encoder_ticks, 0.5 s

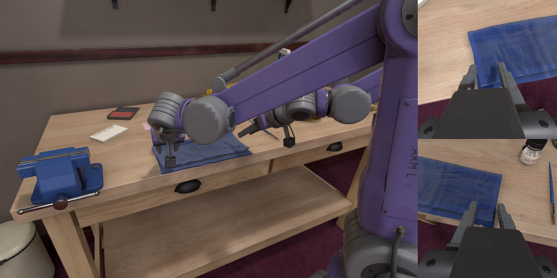R joints -41 -3 121 -45 51 60, 406 54 962, 75 0 -67, -2 -100 -2, 35. L joints 29 3 117 40 57 -58, 466 317 949, 63 -21 -74, -29 -96 2, 38. Torso joints 271. Camera -99 538 1307, 74 -48 -47, -54 -84 1
1577,2010,3426,1532,2631,2726,35,2375,2079,3383,2504,2696,1383,38,271

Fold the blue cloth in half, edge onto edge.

1599,2019,3221,1725,2789,2665,36,2255,2183,3180,2147,2866,1714,38,271
